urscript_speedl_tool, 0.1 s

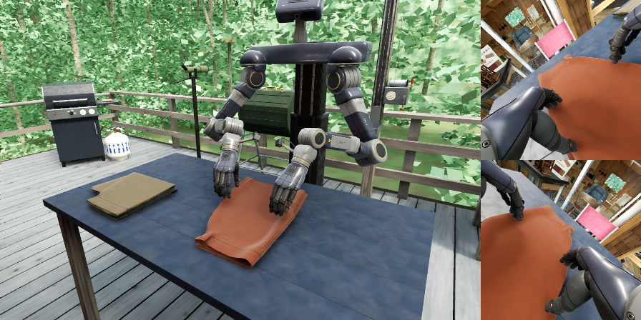R -38 447 955, 10 99 -5, -34 -1 -94, 83, tips 15 -2 124, 21 95 125, 4 96 125, -13 96 121, -27 95 107. L 126 451 842, -9 99 5, 63 2 78, 83, tips 15 2 124, 21 -96 126, 4 -95 126, -13 -96 122, -28 -96 107. Base. Camera 1302, -1 33 94, 100 2 0

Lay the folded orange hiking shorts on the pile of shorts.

speedl(in_tool([0.001, 0.011, 0.019, -0.03, -0.02, 0.09]), a=5) # right
rq_move(35) # right
set_thumb([0.000, 0.000, 0.000]) # right
set_index([0.000, 0.000, 0.000]) # right
set_middle([0.000, 0.000, 0.000]) # right
set_ring([0.000, 0.000, 0.000]) # right
set_little([0.000, 0.000, 0.000]) # right
speedl(in_tool([-0.001, 0.002, 0.020, 0.00, 0.00, 0.00]), a=5) # left
rq_move(36) # left
set_thumb([0.000, 0.000, 0.000]) # left
set_index([0.000, 0.000, 0.000]) # left
set_middle([0.000, 0.000, 0.000]) # left
set_ring([0.000, 0.000, 0.000]) # left
set_little([0.000, 0.000, 0.000]) # left
set_base([0.000, 0.000, 0.00])
